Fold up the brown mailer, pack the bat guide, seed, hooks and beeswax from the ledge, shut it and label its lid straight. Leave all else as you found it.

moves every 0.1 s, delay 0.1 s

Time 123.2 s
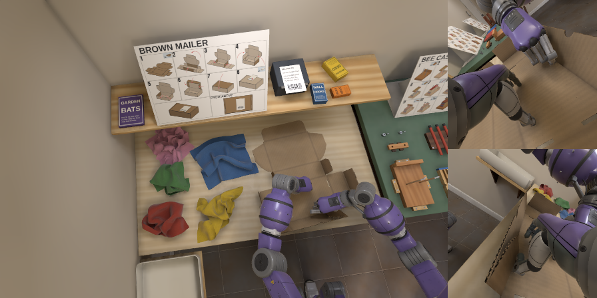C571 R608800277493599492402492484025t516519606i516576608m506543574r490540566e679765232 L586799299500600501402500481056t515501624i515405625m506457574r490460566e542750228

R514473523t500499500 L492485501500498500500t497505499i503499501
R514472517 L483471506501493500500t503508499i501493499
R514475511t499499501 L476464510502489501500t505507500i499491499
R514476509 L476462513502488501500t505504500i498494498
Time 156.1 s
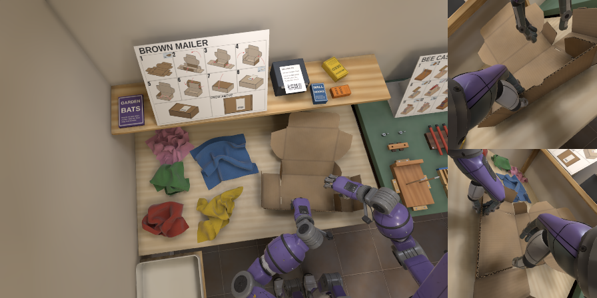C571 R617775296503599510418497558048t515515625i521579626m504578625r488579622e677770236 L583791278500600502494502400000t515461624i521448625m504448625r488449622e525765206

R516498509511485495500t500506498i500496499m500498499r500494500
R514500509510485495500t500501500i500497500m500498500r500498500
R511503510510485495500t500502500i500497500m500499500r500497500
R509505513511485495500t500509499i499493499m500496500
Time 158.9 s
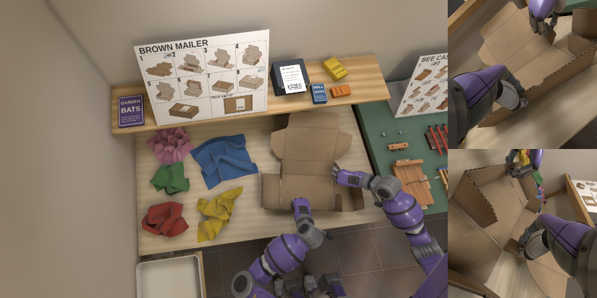C571 R627786315503587550400500505005t515536625i521555626m504557626r488557622e691765236 L583791278500600502494502400000t515461624i520448625m504448625r487449622e525765206

R500501498501501500500t501510496i499494497m500498498r500493500
R500503494504501499500t502520492i499490495m500496497r500495500
R499504490506501499500t504527487i499487493m500494496r501495498
R499504488507501500500t504526488m500495497r501493497 Lt503478491i500510496m500503498
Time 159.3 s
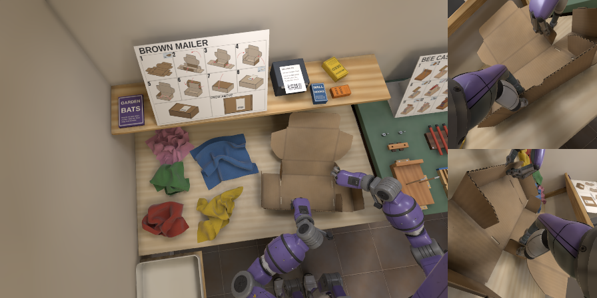C571 R627786315503586551400500506000t515538625i521552626m504553625r487552623e692766235 L583791278500600502494502400000t515461624i520448625m504448625r487449622e525765206

R499505487506500500500t504526488i499486494m501494497e503510481
R500507487505500500500r501494497
R500509487504500500500
R500510488502499500500t504526489m500495498
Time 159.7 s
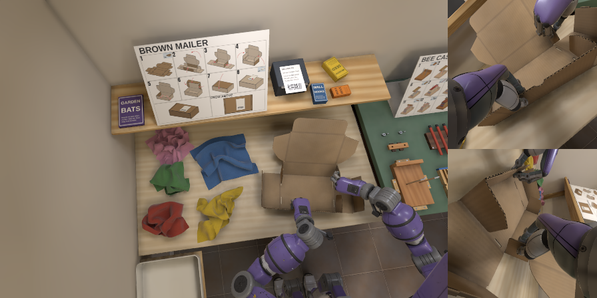C571 R627787309504579561400500507000t515539624i523551625m505552624r487552622e693770227 L583791278500600502494502400000t515461624i522449625m504448625r487449622e525765206

R500511489501497499500
R500512490501497499500
R500513491500498500500
R500513493499498500500t505526488m500496499r501496498
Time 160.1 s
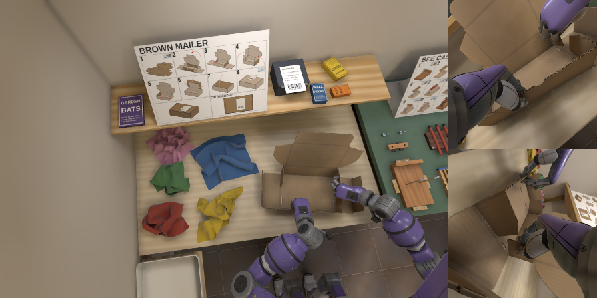C571 R626790305503576565400500504000t514539624i524552625m504552624r487551621e696771222 L583791278500600502494502400000t515461624i522449625m504448625r487449622e525765206

R501510496
Ri496485493r501497499
hold
hold
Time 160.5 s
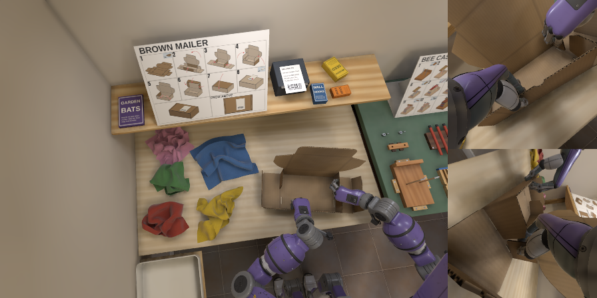C571 R626792303501576566400500502000t514540624i524552626m504552625r488551621e697771220 L583791278500600502494502400000t515461624i522449625m504448625r487449622e525765206

R501509498500500500500t506522491i495486494m500497499 Lt504481493i498508497m500502500
R501514497502500500500t506519492i495487494m500498499r500497499 Lt504483493m500501499
R502515497503499500500t506517493i496488494 L500504502t503484494i499506498m500501500r501506497
R502514500503499499500t506516494i499490495 L500504503t503485495
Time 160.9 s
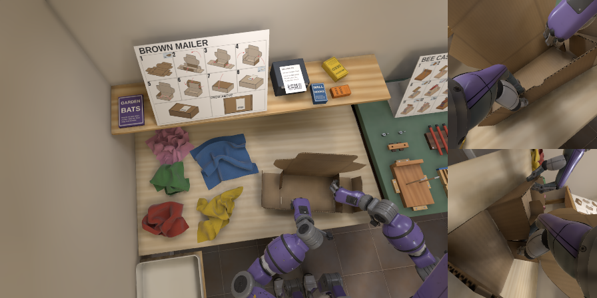C571 R626794302501574567400500502000t514540624i521553626m504552625r488551622e697772218 L583791277500600502494502400000t515461624i520448625m504447625r487449622e525765206

R502512501501499499500t506514495i499490496m500498499 L500504505t503485495i500505498r501505497
Ri499491497 L500504506t503486495m500500499
R501511500502500500500t506513496 Lr501504498
R501512500506500500500 Li500504499r501504498
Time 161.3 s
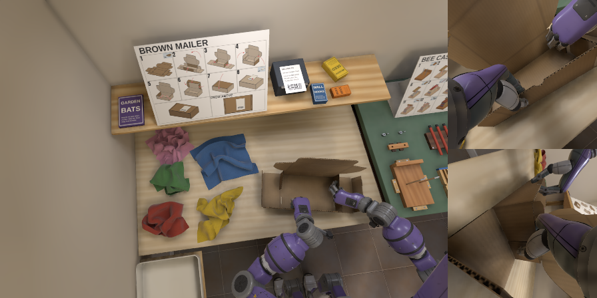C571 R627795302500571571400500500000t514540624i520553625m504553625r487552622e698772216 L583791279500600502494502400000t515462624i521449625m504448625r488449621e525765207

R501512500507501499500m501499500 Lt503487496r501504498
R501511500507502499500t506513496i500492497
R501510500 Lm500501500
Li499505498r500504498
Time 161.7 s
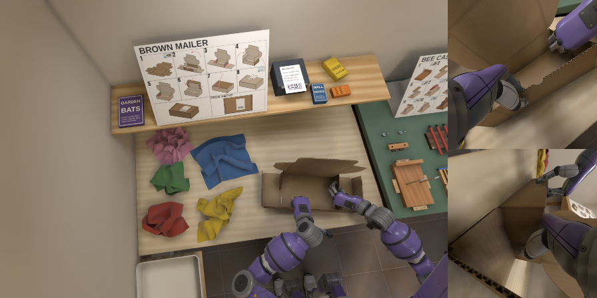C571 R626796302501564577400500501000t514539624i520552626m504553625r487552622e698774211 L583791279500600502494502400000t515461624i521448626m504447625r488448622e525765207

Rt501512496i500493497m500497498r501497499 L500502500
L500500499t502490497i500504499r500503499
Lt501497499i500502500m500501500r501501499
Lt500501500i500501500m500500499r501500500
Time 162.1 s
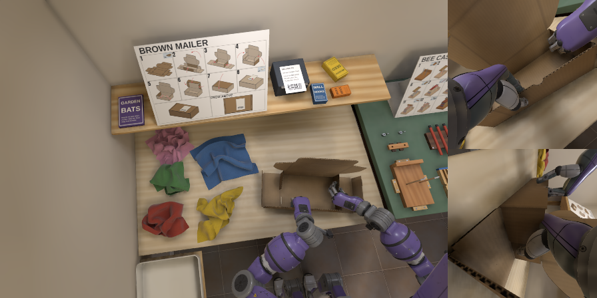C571 R626796302501563578400499502000t514539624i521553625m504553625r488552622e698774211 L583791279500600502494502400000t515461624i521447626m504446625r487447622e525765207

Lt500502500i500499500m500499500r501500499
Lt500502500i500497500m500498500r500499500
Rt504512496m500498499 Lt500503500i500494501m500497500r500498500
L500500500t500506500i500492499m500494500r500493500
Lt500511500i500483499m500489500r500489499
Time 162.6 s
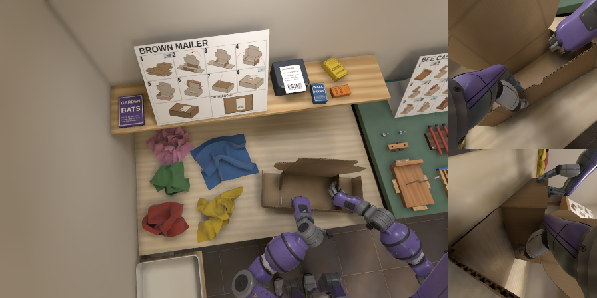C571 R626796302501563578400499502000t513539624i521553625m504553625r488552622e698774211 L583791279500600502495502400003t515463624i521447626m504445625r488446622e525765207

Lt500511500i500483498m500488500r500492499
Lt500507500i500490499r500490500
hold
hold
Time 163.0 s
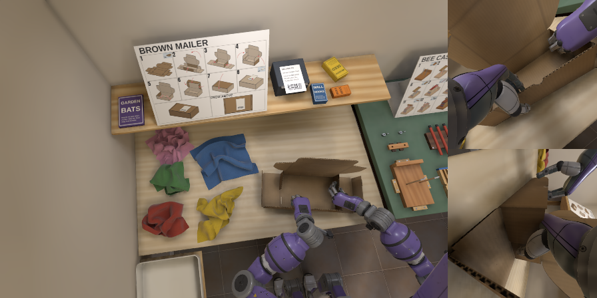C571 R626796302501563578400499502000t514539624i521553625m504553625r488552622e698774211 L583791279500600502495502400030t515475624i521429625m504432625r488435621e525765207

L499499501501501500500t500502500i500499500m500498500r500497500
L498490499506505499500t500508500i500493500m500492500r500492500e487493494
L496482496512509498500t500510500i500491500m500490500r500490500
L493481496514512498500
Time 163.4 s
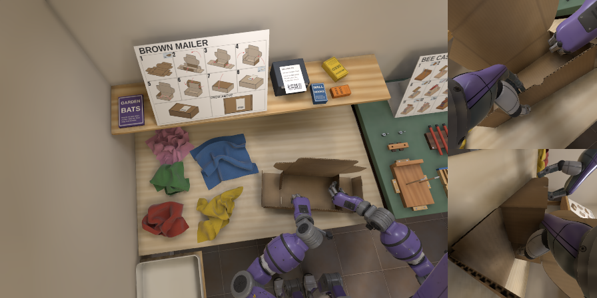C571 R626796302501563578400499502000t514539624i521553625m504553625r488552622e698774211 L582789279501600506492506400035t515478624i521428625m504428625r488428622e523764206

L490484497512513497500
L487491498510515497500
Rt505512496 L484496499508517497500
L482499499507518497500
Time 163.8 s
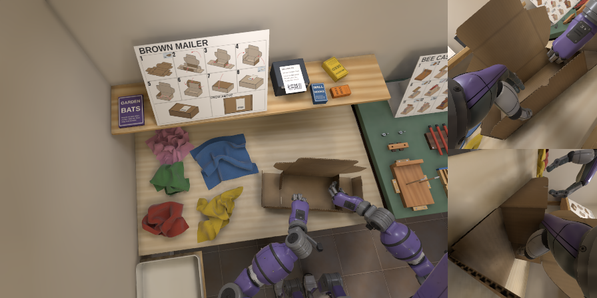C571 R626796302501563578400499502000t514539624i521553625m504553625r488552622e698774211 L578782278507597523474524407050t515486624i521421625m504421625r488420622e512756196

L481500499507517497500
L480500498507517497500
L481500498507517496500
L484500499506514497500
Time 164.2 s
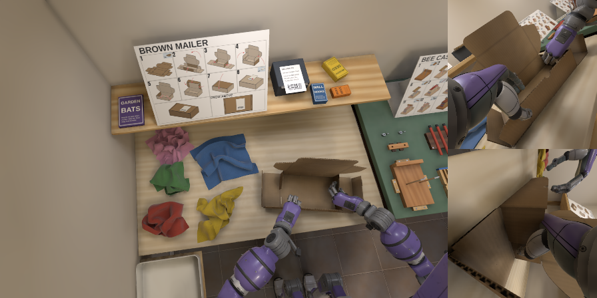C571 R626796302501563578400499502000t514539624i521553625m504553625r488552622e698774211 L572781277516594529454533418050t515486624i521421625m504420625r488420622e500742188

L488500500504511498500
L490501500503509498500e491473505
L490500500503508498500
L490501500503507499500
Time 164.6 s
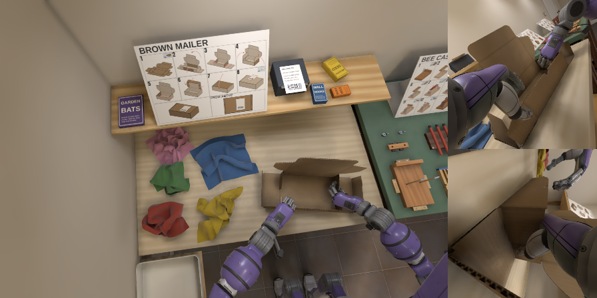C571 R626796302501563578400499502000t514539624i521553625m504553625r488552622e698774211 L566781276525591533440542431050t515486624i521421625m504420625r488420622e495729188

L491501500503506499500
L492501500502506499500
L493500500502507499500
L493500500503507499500
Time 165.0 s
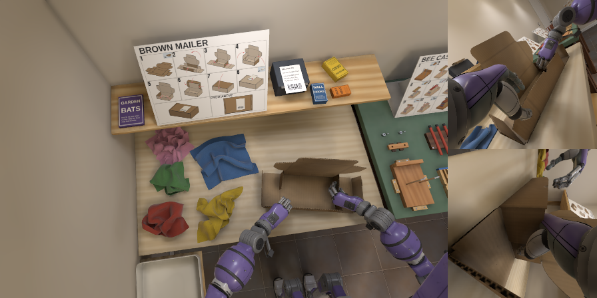C571 R626796302501563578400499502000t514539624i521553625m504553625r488552622e698774211 L562781276531589534434546440050t515486624i521421625m504420625r488420622e493725187

Rt506512496m500499500r500496498 L491504500503508498500
L489512501504510498500
L490514503504509498500
L494508502502505499500
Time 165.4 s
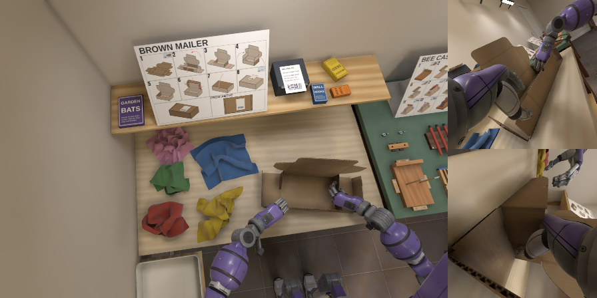C571 R626796302501563578400499502000t514539624i521553625m504553625r487552622e698774211 L559782276536587534430549449050t515486624i521421625m504420625r488420622e495731185

hold
hold
hold
L500503512
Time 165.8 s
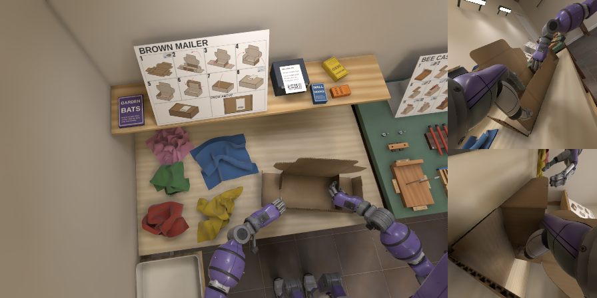C571 R626796302501563578400499502000t515539624i521553625m504553625r487552622e698774211 L557785276539585534427552455050t515486624i521421625m504420625r488420622e496734185

L500505523
L501504527
L503502526
L508500527
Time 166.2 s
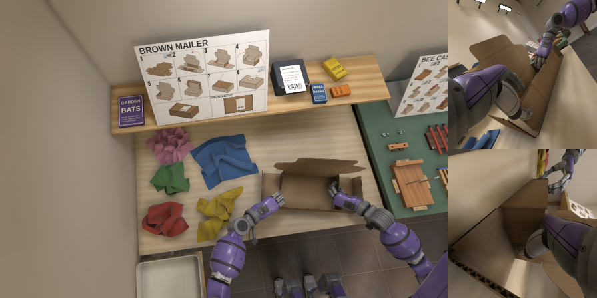C571 R626796302501563578400499502000t515539624i521553625m504553625r487552622e698774211 L557786283539585534427552455050t515486624i521421625m504420625r488420622e499738191

L513501527500500501500
L521502524497500505500
L527503521494500510500e507489534
L531502515493499512500e505482534
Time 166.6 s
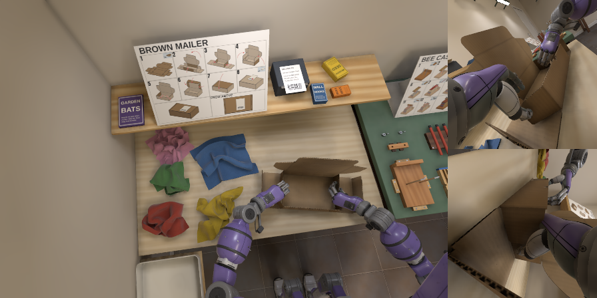C571 R626796302501563578400500502000t515539624i521553625m504553625r487552622e698774211 L564787295535588531425546453051t515487624i521421625m504420625r488420622e503742202

L533502508493499512500t499498500e507483532
L534503500493500512500e508485529
L533503495493500512500
L528503489493500512500
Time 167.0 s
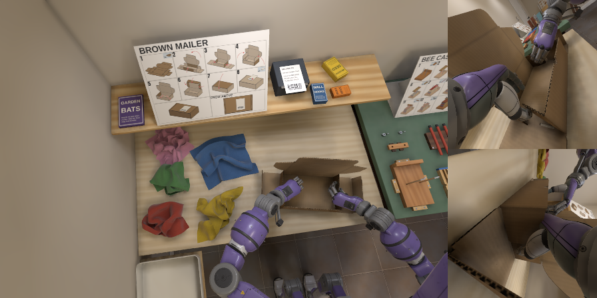C571 R626796302501563578400499502000t515539624i521553625m504553625r487552622e698774211 L575788297520595522419529450051t514487624i521421625m504420625r488420622e506735216

L525502484493500512500t501498501
L520503481493500512500
L514503481493499510500
L507502487496499506500t502499500
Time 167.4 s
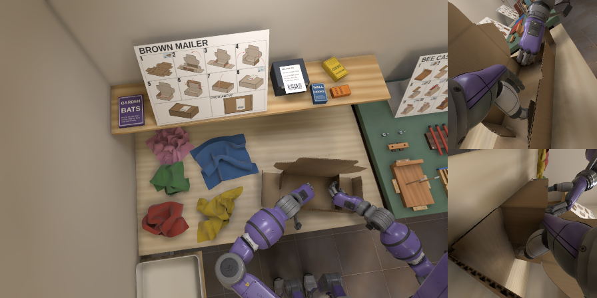C571 R626796302501563578400499502000t515539624i521553625m504553625r487552622e698774211 L586790290501599511415507448050t514485625i521421625m504420625r488420622e510733223

L501500498
L491495515
L483489528t502501500
L481481525
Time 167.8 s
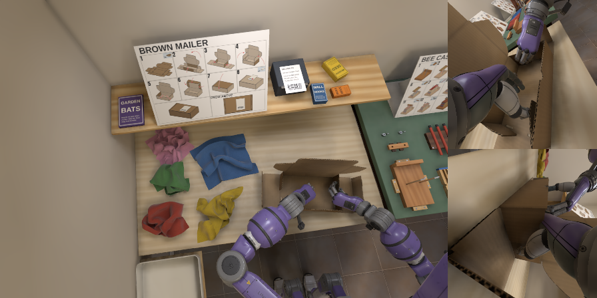C571 R626796302501563578400499502000t515539624i521552625m504553625r487552622e698774211 L584788291498600509415503447048t515484625i521421625m504420625r488420622e511732225

L483475515t500501499
L484472509
L484474507500501500500t499497500i500502500m500503500r500503500e493484498
L479480501502506501500t500491500i500508500m500508500r500508500
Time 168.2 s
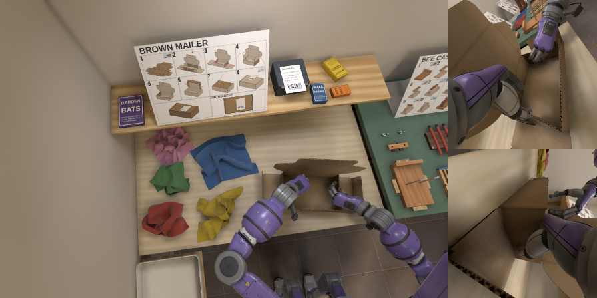C571 R626796302501563578400499502000t515539624i521552625m504553625r487552622e698774211 L577778297498600509415503447049t515485624i521421625m504420625r488420622e509727226

L473488495504512501500t500496500i500506500m500506500r500506500
L469493494506515501500t501491499i500505500m500502500r500505500
L469497497506515501500t499500500i500501500m500502500
L469501502506515502500t500497500i500504500m500505500r500505500
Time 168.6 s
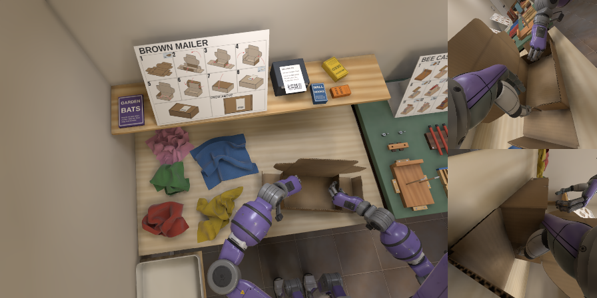C571 R626796302501563578400499502000t515539624i521552625m504553625r487552622e698774211 L566773296499599517407505463035t516477624i521428625m504426625r488427622e504723220

L470504507506515502500t499498500i500504500
L470507510505516502500t500497500i500504500m500504500
L471509512505516501500t501487497i500507499m500503499
L471510513506516501500t500500501i500501500m500501500
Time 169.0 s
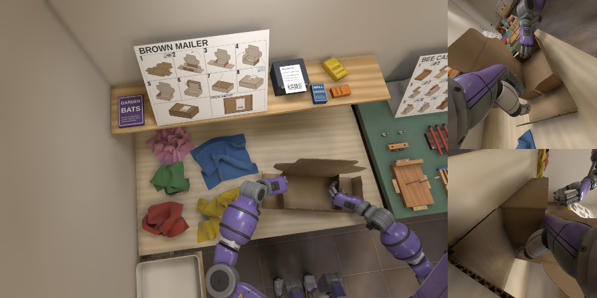C571 R626796302501563578400499502000t515539624i521552625m504553625r487552622e698774211 L553774299502597525401505486027t515474624i521432625m504432625r488431622e503724218

L474509512506514502500t500494499i500504499m500503499
L483506508504508502500t499505502i500498501m500500501
hold
Lt500504501
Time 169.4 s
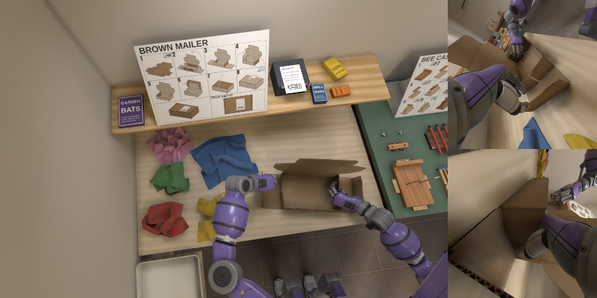C571 R626796302501563578400499502000t515539624i521552625m504553625r487552622e698774211 L544777303505595531400504502022t515471624i521434625m504434625r488432622e505727220

L500501501500500500500i500499500
Rt504513496m500498499 L500501501
hold
hold
hold
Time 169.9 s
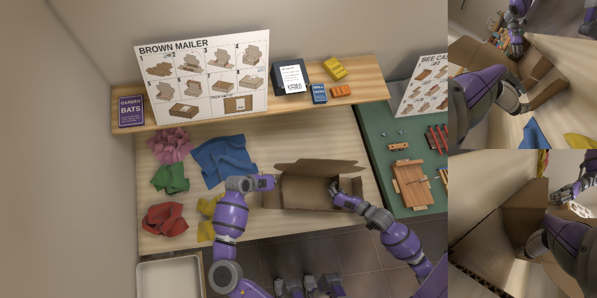C571 R626796302501563578400499502000t515539624i521552625m504553625r487552622e698774211 L544777303505595531400504502026t515474625i521433625m504433626r488432622e506727220

hold
L500501501
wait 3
L502514499e501502501
L504527498t500496500i500503500m500504500r500503500
L504533499t500494500i500505500m500506500r500505500
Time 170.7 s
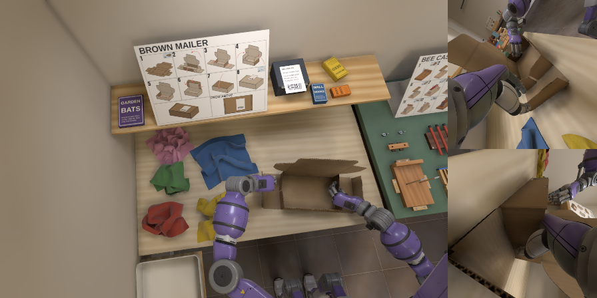C571 R626796302501563578400499502000t515539624i521552625m504553625r487552622e698774211 L544779303505595531400504502026t515474625i521433625m504433626r488432622e506727221

L503531500i500505500
L503530500t500496499m500502499r500504500
L503528500t500499500
L502518500i500501500
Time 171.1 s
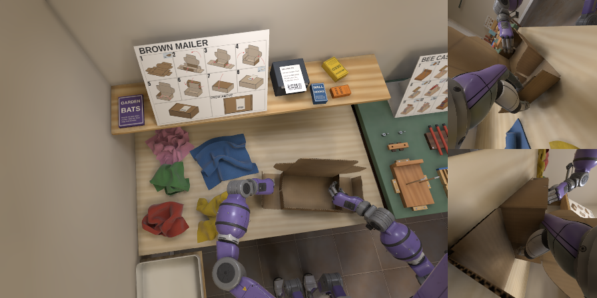C571 R626796302501563578400499502000t515539624i521552625m504553625r487552622e698774211 L546794302505595531400504502014t515467624i521438625m504439625r488437622e508733221

hold
L500500501
Lt500497500i500503500m500502501r500503500
Lt500494500i500505500m500504501r500505500
Li500505500m500505500
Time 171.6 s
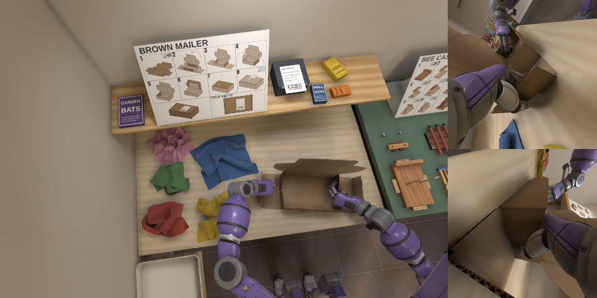C571 R626796302501563578400499502000t515539624i521552625m504553625r487552622e698774211 L546797302505595531400504502013t515467625i521439625m504438625r488439622e509735221

Lt500494500i500506500m500506500r500505500
Lt500494500i500506500m500506500r500505500
Lt500499500i500506500m500505500r500505500
L501500501499500501500t500494498i500503499m500501499r500506500
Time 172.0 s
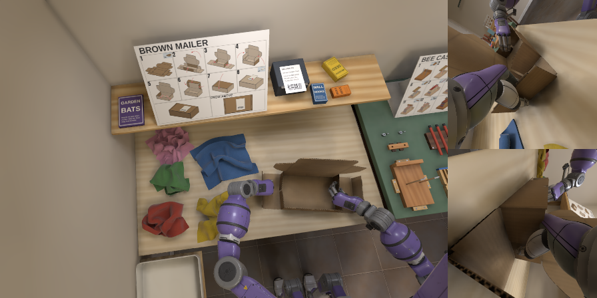C571 R626796302501563578400499502000t515539624i521552625m504553625r487552622e698774211 L546797302505595531400504502001t515462625i521446626m504445626r488445622e509735221

L502496501500500504500t501485495i499507497m500502498
L505491501500500508500t502477490i499510495m500503497
L506488500500500510500t502475489i499510495m500505497r500504498
L507487500500500510500i499511495r500505497e496485504
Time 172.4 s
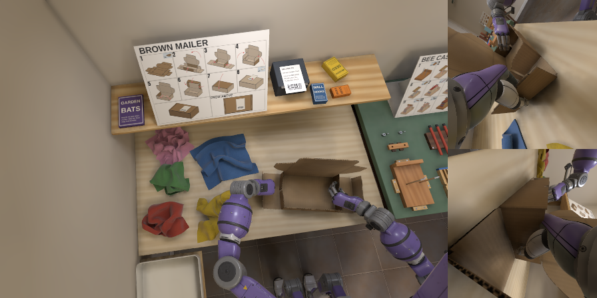C571 R626796302501563578400499502000t515539624i521553625m504553625r487552622e698774211 L547795302499595531400498502000t515461625i521448625m504447625r488448623e509733222

L508488500500499510500t503476490
L510489501500499511500r501505498
L511489501500500512500
L512489500500500512500i500510496
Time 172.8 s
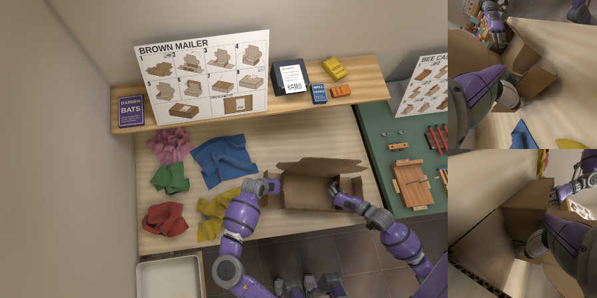C571 R626796302501563578400499502000t515539624i521553625m504553625r487551622e698774211 L548791302486594531401485501000t515461625i520448625m504447624r487448622e508728223

L513491500500500511500
R501509500 L515492500500500511500
L516491500500500511500
L516492500500500511500t503475490i500509496m501504498r502507497
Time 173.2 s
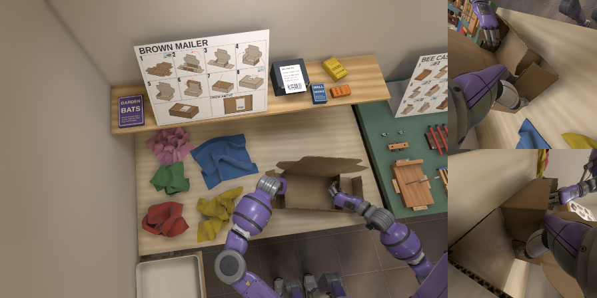C571 R626796302501562578400499502000t514539624i521553625m504553625r487551622e698774211 L552786302467589532406465501000t515461625i520449625m504447624r487447623e510724228

L515494500500500511500
L515495500500500512500
L516495500500499512500
L514495500500499510500t502482493i499507497m500503499r500505497
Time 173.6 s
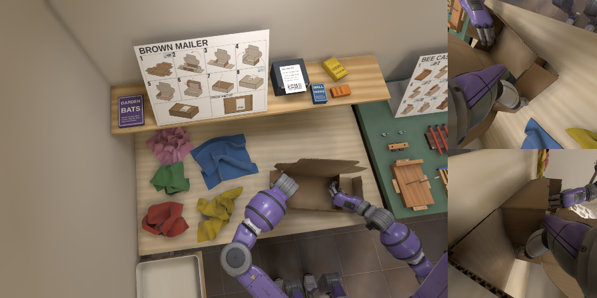C571 R626796302501563578400499502000t515539624i521553625m504553625r487551622e698774211 L557783302453582532414450502000t515461625i521449625m504447624r488447623e514722233

L505499500500500502500t500494498i500502499m500501499r500502499
L494503501500500493500t500501500i500499500m500499500r500499500
L488505501500499488500t500501500i500499500m500499500r501499500
L489503501500500488500e487501487
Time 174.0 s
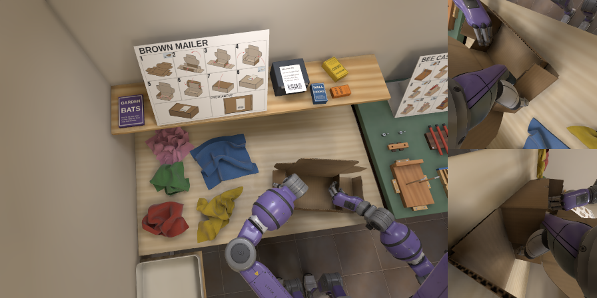C571 R626796302501563578400499502000t515539624i521553625m504553625r487551622e698774211 L559782302450580532416446501000t515462625i521448625m504447625r488447623e516721235

L493498501499500493500i500499500m500499500r500499500
L497492501t500503500i500496500m500496500r500496500
L500489501t500509499i500490500m500490500r500489500
L500489500500500498500t500503499i500497500m500497500r500497499
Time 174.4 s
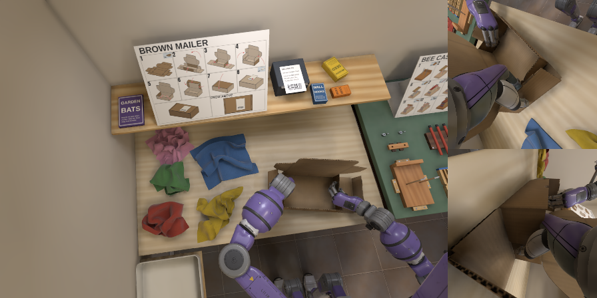C571 R626796302501563578400499502000t515539624i521553625m504553625r487551622e698774211 L556781302459585532410456501004t515464625i521446625m504445625r488445623e512721231

L500485500500500492500t500504499i500494500m500494500r500495499
L499482501499500485500t500506500i500491500m500491501r500492499
L499481501499500482500t500512500i500485500m500485501r500490500
L498482501500500483500t500516500i500483500m500484500r500487500
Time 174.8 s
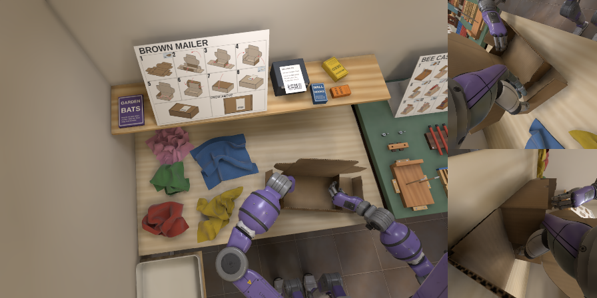C571 R626796302501563578400499502000t515539624i521553625m504553625r487552622e698774211 L556776302466588532407463501016t515469624i521440625m504438625r488438622e510720229

L499488501500500489500t500517500i500483500m500483500r500484500
Lt500516500i500484500m500484500r500485501
Lm500490500r499486500
hold
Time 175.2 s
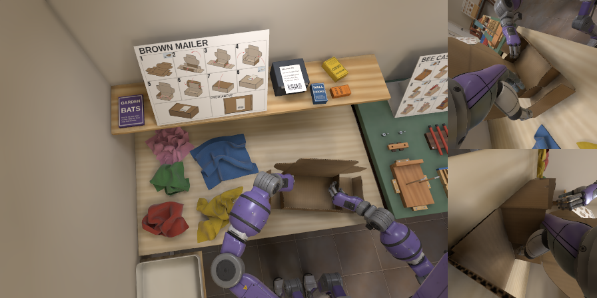C571 R626796302501563578400499502000t515539624i521553625m504553625r487551622e698774211 L557770302484594531401483502060t515490625i521416625m504415625r488418622e507720226

Lt501500500i500501500m500501500r500498499
L499502501500500495500t500504500i500496500m500496500r500496500
L496504501501499488500t500510500i500490500m500491500r500491500
L494506501501499484500
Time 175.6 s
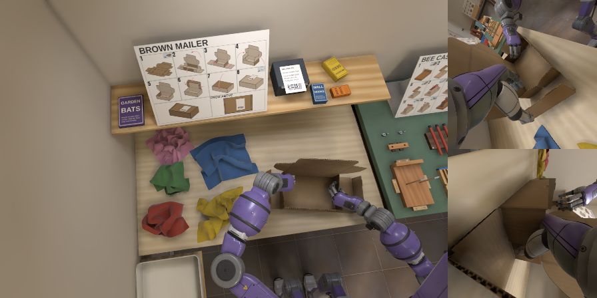C571 R626796302501563578400499502000t515539624i521553625m504553625r487552622e698774211 L557770302487594531401485502069t515495625i521411625m504411625r488411622e507721225

L493506501501499482500
Rt504514495i499492497 L494506501501499481500
L494507501501499482500r500499500e498512490
L494507502501499482500e500512492
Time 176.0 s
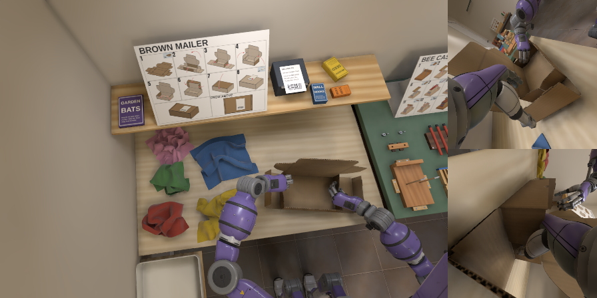C571 R626796302501563578400499502000t515539624i521553625m504553625r487552622e698774211 L555772302510594533401511500088t515505624i521401625m504402625r487402622e505726220

L494507502501499482500
L497514501500499486500
L501522501
L503528500
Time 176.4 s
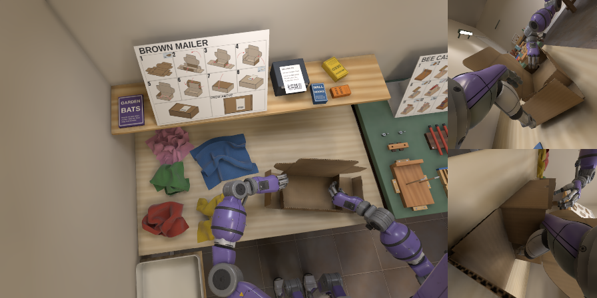C571 R626797302501563578400500502000t514540624i521553625m504553625r487552622e698774211 L553775302533588534406535499089t515505624i521401625m504402625r487401622e506733217

L504530500
L505531500
L507531501
L510522500501500500500e506508502
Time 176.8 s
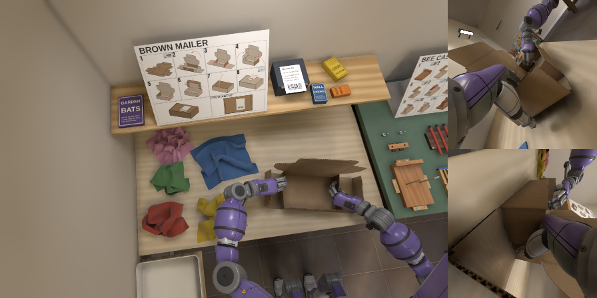C571 R626797302501563578400500502000t514540624i521553625m504553625r487552622e698774211 L555788302533588534407536499089t515505624i521401625m504402625r487401622e509739218

L512511499500500499500
L512495500499500497500
L514481500500500494500
L514475499500500490500
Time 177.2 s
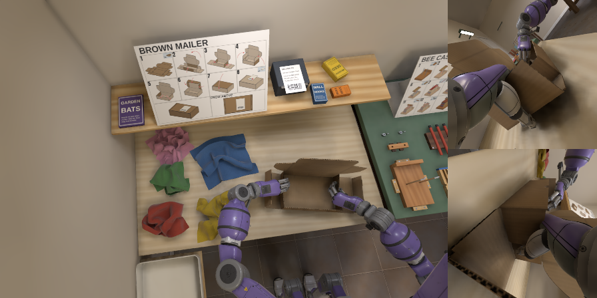C571 R626797302501563578400500502000t514540624i521553625m504553625r487552622e698774211 L560792302536587535408539499090t515506624i521401625m504402625r487401622e511741219

L514475499500500487500t501498500
L513479500500500486500t501497500
L512484500500500486500
L511488500500500488500t501497501
